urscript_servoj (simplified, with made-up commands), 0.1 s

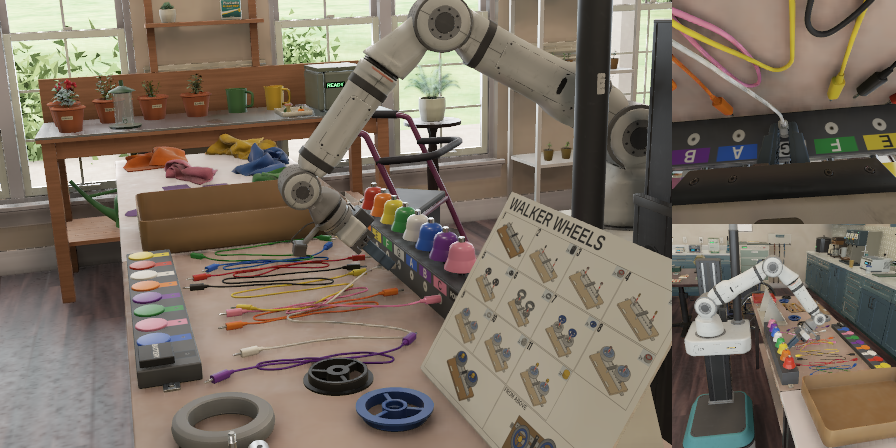R joints -82 53 90 -8 81 -6, 148 435 841, 4 -70 -71, 100 5 0, 11. Torso joints 492. Base. Camera -1252 827 1302, 95 -20 -26, -22 -97 -4
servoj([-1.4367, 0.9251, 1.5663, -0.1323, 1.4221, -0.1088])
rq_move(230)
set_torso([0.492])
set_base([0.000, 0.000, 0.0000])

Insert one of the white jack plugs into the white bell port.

servoj([-1.4336, 0.9099, 1.6047, -0.1336, 1.4082, -0.1088])
rq_move(255)
